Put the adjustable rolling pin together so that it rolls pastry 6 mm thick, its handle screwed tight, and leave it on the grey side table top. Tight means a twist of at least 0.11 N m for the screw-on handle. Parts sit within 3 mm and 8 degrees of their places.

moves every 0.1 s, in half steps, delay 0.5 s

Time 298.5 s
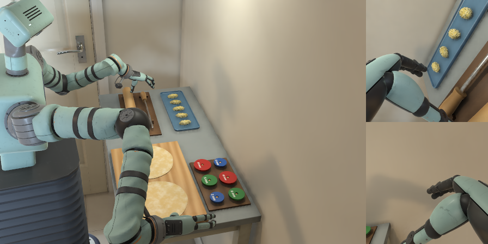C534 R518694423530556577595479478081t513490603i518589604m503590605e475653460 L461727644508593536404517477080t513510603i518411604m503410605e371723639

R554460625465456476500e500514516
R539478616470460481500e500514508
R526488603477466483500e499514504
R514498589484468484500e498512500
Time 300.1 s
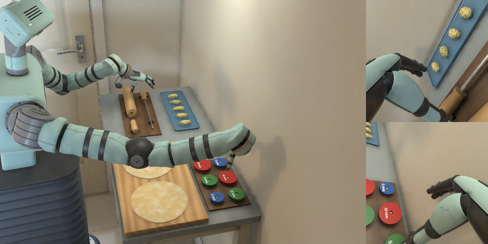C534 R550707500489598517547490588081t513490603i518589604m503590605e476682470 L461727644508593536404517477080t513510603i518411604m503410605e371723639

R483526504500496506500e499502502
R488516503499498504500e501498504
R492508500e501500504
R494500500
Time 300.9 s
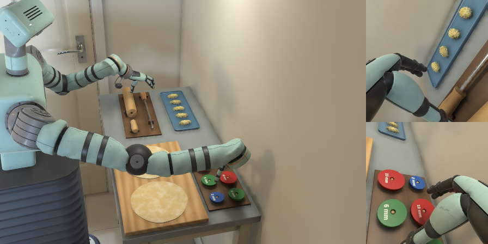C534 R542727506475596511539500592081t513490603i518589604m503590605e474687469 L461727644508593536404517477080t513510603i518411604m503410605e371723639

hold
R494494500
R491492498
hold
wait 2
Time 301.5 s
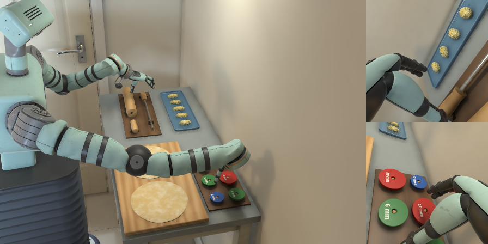C534 R542728506475596511539500592081t513490603i518589604m503590605e474688469 L461727644508593536404517477080t513510603i518411604m503410605e371723639

Le500490510
Le496474526
Le494464532
hold
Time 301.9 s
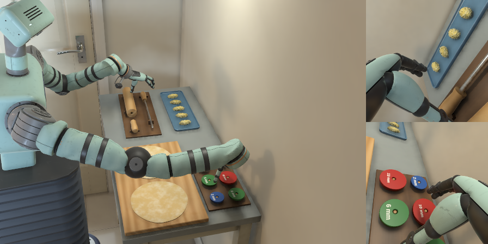C534 R541727506475596511539500592081t513490603i518589604m503590605e474689468 L461727644508593536404517477080t513510603i518411604m503410605e371723639

hold
hold
R485502506t500505501i500495501m500494500 L501500504t500495501i500505501m500506500
R474506513t500510501i500490501m500490500 L502502510t500489501i500511501m500511500
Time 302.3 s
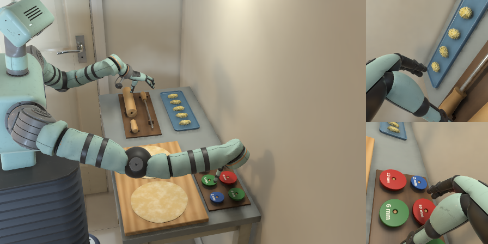C534 R541727506475596511539500592081t513490603i518589604m503590605e474689468 L461727644508593536404517477080t513510603i518411604m503410605e370720642

R471508516t500511503i500493502m500495501 L501502514t500489501i500512501m500512500
R471510516t500502500i500499500m500499500 L501502514t500488500i500512500m500512500
R473510515t500501500i500499500m500500499 L503504512t500489500i500511500m500512500
R479510514t500512501i500491501m500494500 L502508510t500488500i500511500m500512500
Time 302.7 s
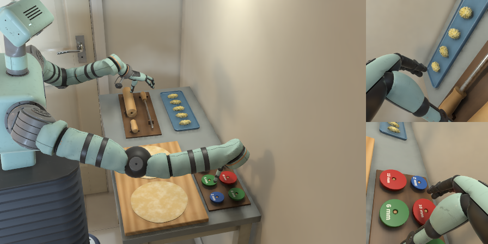C534 R541727506475596511539500592081t513490603i518589604m503589605e474689468 L461727645508593536404517477080t513510603i518411604m503411605e369717644

R484512508t500499499i500501499m500498500 L500512508t500496500i500501500m500501500
R488516503t500501500i500499500m500498500 L499518504t501485498i500508499m500504499
R494516501t501513500i500492500m500495500 L498524500t500498500i500504500m500504500
R496518501t500501500i500499500m500499500 L498526499t500498500
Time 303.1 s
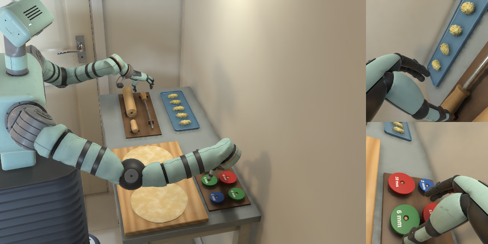C534 R535730510475596510539500592071t513499605i518581606m503583606e470697464 L462728648508593536404517477058t513496605i518426606m504425605e369717645

R498518499t500511500i500493500m500495500 L498524499t500490499i500508499m500505500
R498516499t499491499i500506499m500502500 L498524499t499500500i500499500m500501500
R498516499 L500522500i500498500
R498518499 L500518500
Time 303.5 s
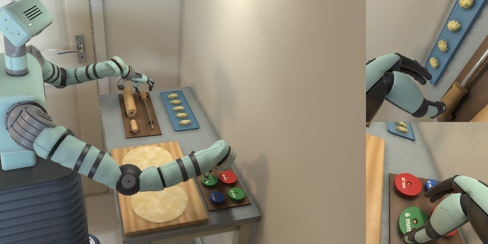C534 R533734512475596511539500592065t513502605i518579606m503579605e468701463 L463732649508593536404517477038t513484604i518435605m504432605e368717645

R498518499m500502500 L498516499t500503500
R498514500 L498514499
R496506501 L498506499
R496500499 L498500499
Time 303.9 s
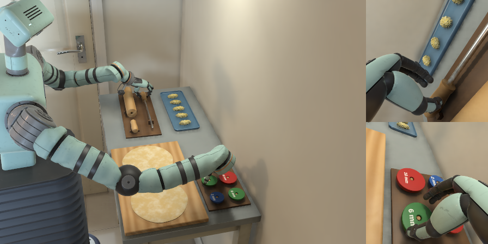C534 R533738512475596511539500592057t513507606i518575606m504577605e467703464 L463738649508593536404517477030t513480604i518439605m504437605e366719643

hold
hold
hold
hold
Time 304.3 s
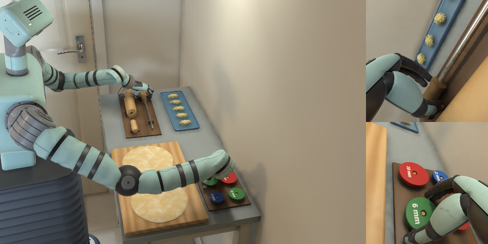C534 R533742512475596511539500592066t512500605i518579605m503579605e467704465 L463742649508593536404517477035t512485604i518436605m504437605e365720642

R500496500
hold
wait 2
Rt501502500i500495500m500495500 Lt500495500i500505500m500505500
hold
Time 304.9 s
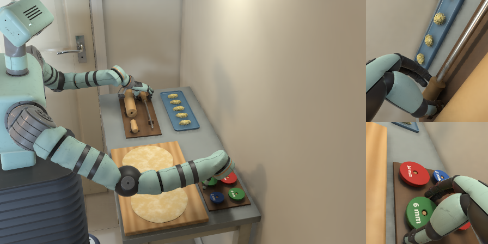C534 R533743512475596511539500592067t512500605i518579605m503579605e467704465 L463742649508593536404517477035t512485604i518436605m504437605e365720642

Rt500502500i500495500m500495500 Li500505500m500505500
Rt500502500i500495500m500495500 Lt500496500i500505500m500505500
Rt500502500i500495500m500495500 Lt500497500i500505500m500505500
Ri500495500m500495500 Lt500497500i500505500m500505500
Rt500502500i500500499m500500499 Lt500496500i500505500m500501500
Ri500501500m500501500 Lt500496500i500505500
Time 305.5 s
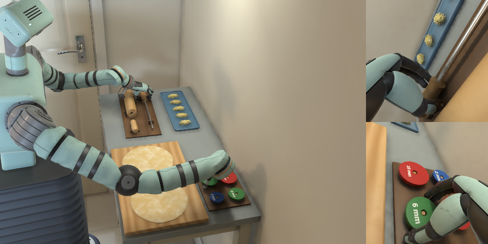C534 R533742512475596511539500592062t513502605i518575605m504576605e467704465 L463743649508593536404517477029t513482604i518440605m504440605e365720642

Rt500501500i500498500m500498500 Lt500498499i500502499m500502499
R498496499t500506500i500493500m500496500 Lt501493498i500505498m500505499
Rt500512499i500489499m500494499 Lt501488496i499509496m500506498
Rt500514499m500494499 Lt501487496i499510497m500506498
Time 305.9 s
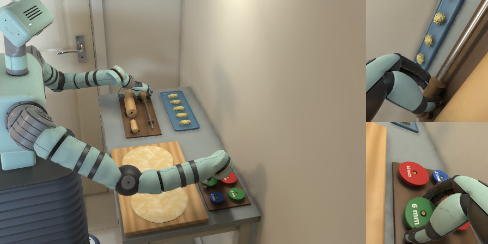C534 R533742512475596511539500592055t513504605i518571605m504571606e467704465 L463743649508593536404517477020t513478604i518445605m504445606e365720642

Rt501515499i499490499m500493499 Lt501486496m500506498
Rt501515499i499489499m500493499
Li500510497
R498488499 L498486499
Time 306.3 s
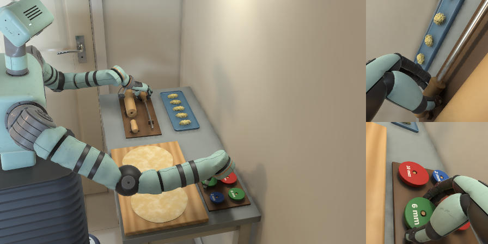C534 R533743512475596511539500592054t513505605i518570605m504571605e467704465 L463743649508593536404517477018t513477604i518447605m504445605e365720642

R498472499 L498470499
R498454499 L498450500e514482515
R496444499 L498432500
R496436501 L499420496498500499500
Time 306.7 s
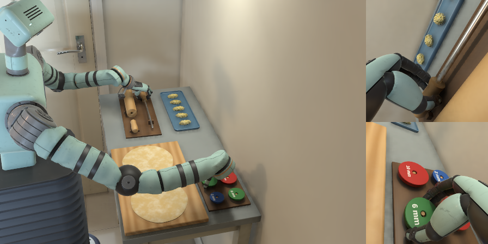C534 R533743512475596511539500592051t513506605i518569605m503570605e467704465 L463743649508593536404517477017t513476604i517447605m503446605e365720642

R495430505 L502416493493500498500
R492430516500502502500 L505428486489498497500
R487436530500504502500 L510450475482496492500
R483442539500504500500 L515472468474494488500
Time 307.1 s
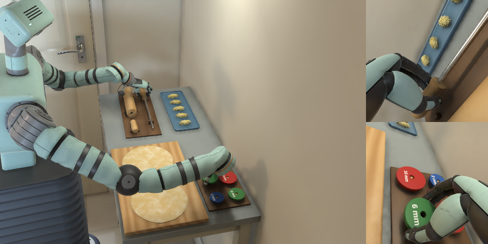C534 R533737512475596511539500592051t513505605i518568605m503569605e468702464 L463737649508593536404518477017t513476604i518448605m503446605e366719644

R479448547500504500500 L517486461469494485500
R477450549500506500500 L518492458468494485500
R478450551500506500500 L518496456466494486500
R480452550502504500500 L518498456465494484500
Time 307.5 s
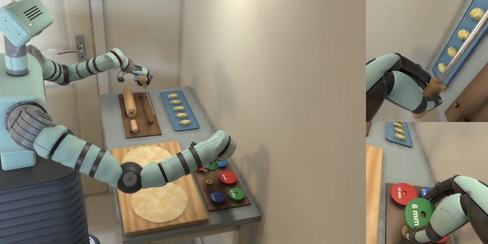C534 R532723514475596511540500592051t513505605i518568605m503569605e470698463 L464721647510594531405518476016t513476604i518448605m503446605e372714647

R478452551502504500500 L518498456465494484500
R478452551500506500500 L518498458467492483500
R478450553500506502500 L518498456467492483500
R478450553502506501500 L518498456465494484500
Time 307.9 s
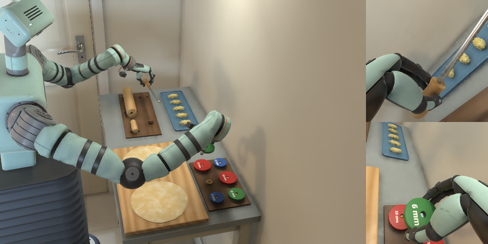C534 R528712524475596511543501590051t513505605i518568605m503569605e471695464 L468717639519598511408521467016t513476604i518448605m503446605e376717643

R478452551502506500500 L518498456465494484500
R478452551 L518498456467494483500
R478450551500504500500 L520500456467494483500
R480450550500506500500 L520500456467494483500
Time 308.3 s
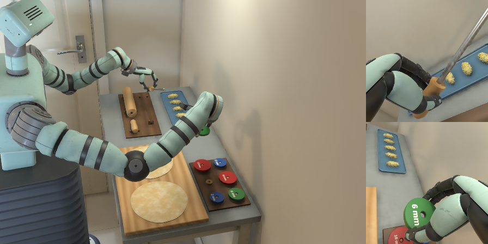C534 R524702535476596512547501588051t513505605i518568605m503569605e473691468 L473718629530594487413522457016t513476604i518448605m503446605e378722637

R478450551502506500500 L517500454465494484500
R478450551502506500500e503472545 L517500454465494484500
R478450551500506500500 L517498454467494483500
R478452551500506500500 L517500454467492483500
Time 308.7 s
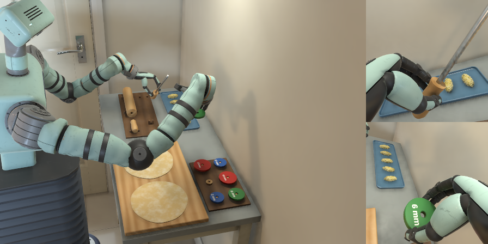C534 R520692547476596513550500587051t513505605i518568605m503569605e475686475 L478718618542584465417520447016t513476604i518448605m503446605e379728630

R478452551502506500500 L519502454465492484500
R479452549501506498500 L519502454468494485500e499512461
R477452549500504498500t500516499i500490499 L518502456468494485500e495508479
R476458545500504500500 L515508461472494486500e492506484
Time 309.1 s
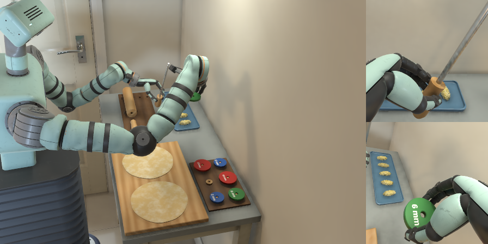C534 R516682558476596515554500584051t513505605i518568605m503569605e476679483 L483718608553567448422514439016t513476604i518448605m503446605e380734619

R475468539502504500500 L511516470479496489500e492506492
R473476532 L505524480486498493500e488502503
R473486523 L501534489493498498500e488500509
R470490522 L499538496498500499500
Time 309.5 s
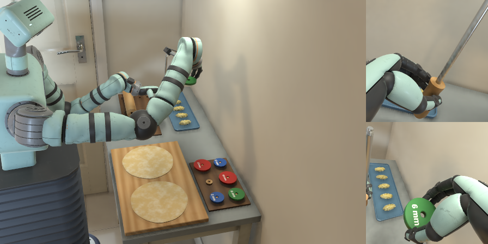C534 R511672570477596516558500582051t513505605i518568605m503569605e476670492 L488718598563545437427506432016t513476604i518448605m503446605e380739608

R470492520 L498540499
R477494514 L498530499
L498512499
hold
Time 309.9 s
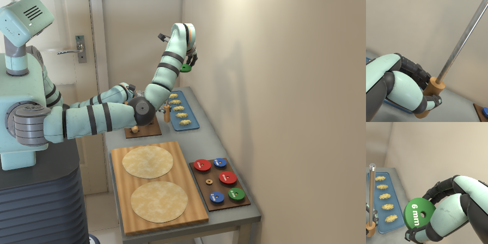C534 R506665579478596516559500580051t513505605i518568605m503569605e474664499 L491722591568529432429500429016t512476604i518448605m503446605e377740606

L500496498
R497498497
hold
hold
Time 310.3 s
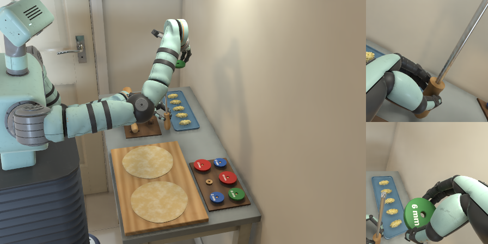C534 R501664584478596516559500580051t513505605i518568605m503569605e473664502 L491730591568527432429500429016t512476604i518448605m503446605e374741607

hold
hold
R497496497 L499496496
hold
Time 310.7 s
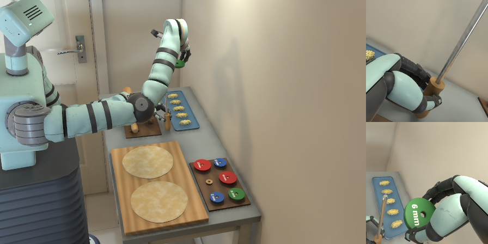C534 R501664584478596517559500580051t513505605i518568605m503569605e473664502 L492731591568527432429500429016t512476604i518448605m503446605e374741607

hold
hold
Rt502516499i499490499m501494499
hold
hold
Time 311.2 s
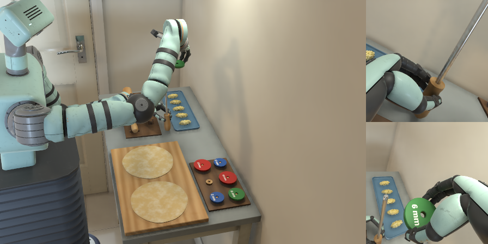C534 R501664584478596517559500581051t513505605i518568605m503569605e473664501 L492731591568527432429500429016t512476604i518448605m503446605e374741607

Ri499492499
Rt500516499
Ri500491499
hold
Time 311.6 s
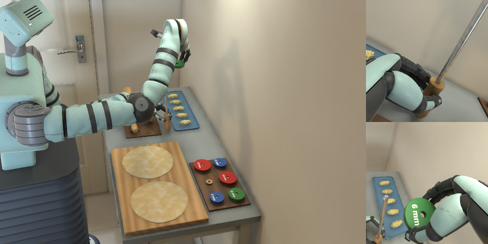C534 R501664584478596517559500580051t513505605i518568605m503569605e473664501 L492731591568527432429500429016t512476604i518448605m503446605e374741607

hold
hold
Lt503487497
hold
Lt503487496
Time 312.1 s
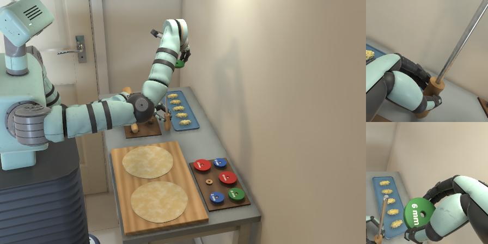C534 R501664584478596517559500581051t514505605i518568605m504569605e473664501 L492731591568527432429500429016t512476604i518448605m503446605e374741607

hold
Lt501486496
Lt500486496i499508497
hold
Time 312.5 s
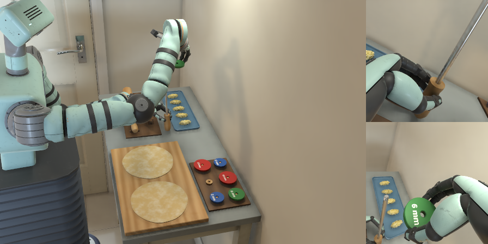C534 R501664584478596517559500581051t513505605i518568605m504569605e473664501 L492731591568527432429500429017t513476604i518448605m503446605e374741607

hold
hold
hold
hold
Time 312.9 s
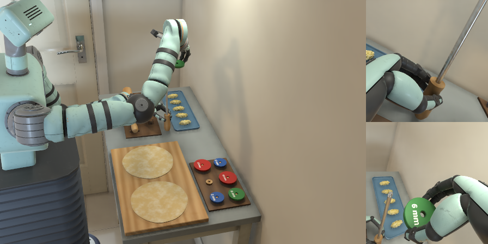C534 R501664584478596517559500581051t513505605i518568605m504569605e473664501 L492731591568527432429500429016t514476604i518448605m503447605e374741607

hold
hold
hold
R484498512496502499500
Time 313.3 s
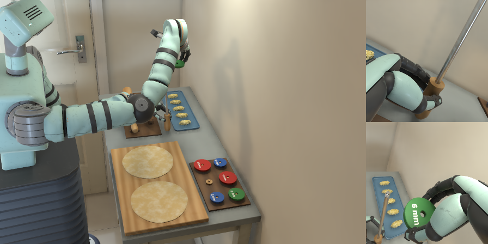C534 R501664584478596517559500581051t513505605i518568605m504569605e473664501 L492731591568527432429500429016t513476604i517448605m503447605e374741607

R471500526493502496500
R467500531492500494500
R467500531493500496500
R467502531493500496500
R468500529495500495500
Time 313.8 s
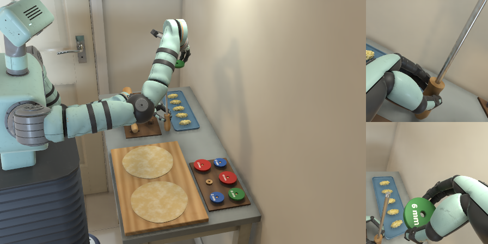C534 R501664584478596517559500581051t513505605i518568605m504569605e473664501 L492731591568527432429500429016t513476604i517448605m503447605e374741607

R473502523495500495500
R480502517
R488502509
R494504501500500500500
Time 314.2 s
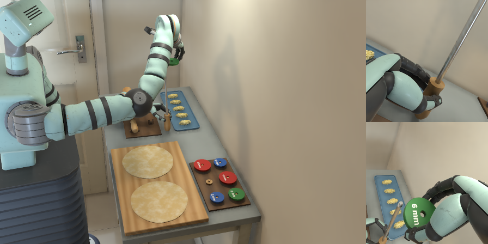C534 R495665590481598511560503580051t513505605i518568605m504569605e471662507 L492731591568527432429500429016t513476604i517448605m503447605e374741607

R497504497
R499504496
R499504496
R497504497
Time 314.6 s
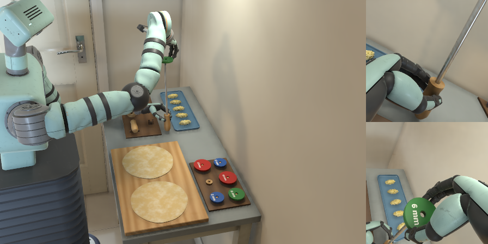C534 R489666596484598507560504580051t513505605i518568605m504569605e469660512 L492731591568527432429500429016t513476604i517448605m503447605e374741607

R497504497
R499504496
R499502496
hold
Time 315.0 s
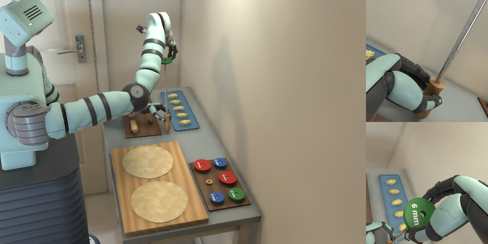C534 R489668596484598507560504580051t513505605i518568605m504569605e469661512 L492731591568527432429500429016t513476604i517448605m503447605e374741607

hold
hold
R499506494503500505500
R500518492509500510500
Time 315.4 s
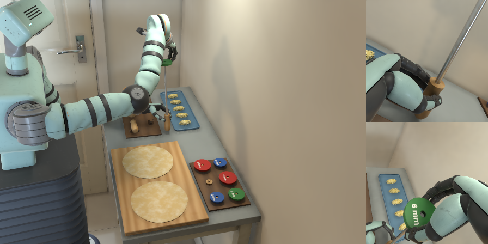C534 R489669596484598507560504580051t513505605i518568605m504569605e469662512 L492731591568527432429500429016t513476604i517448605m503447605e374741607

R502530491509500512500
R503540489509500510500 L500498498502500500500
R503552487508500506500 L500500498502500501500
R503560487505500505500 L500500498502500501500
R503566487503500503500 L500500498504500501500
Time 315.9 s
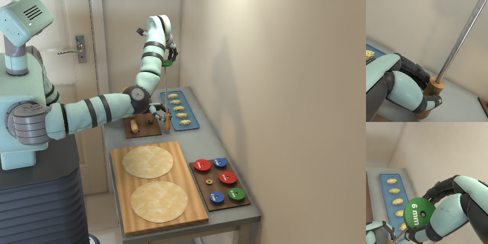C534 R489670596482598508560505580051t513505605i518568605m504569605e469663511 L492731591568527432429500429016t513476604i517448605m503447605e374741607

R505568486502500501500e494560485 L498500499504500501500
R503570489504500501500 L498500499504500501500
R502570491505500503500 L500500498505500503500
R502570491 L500500498
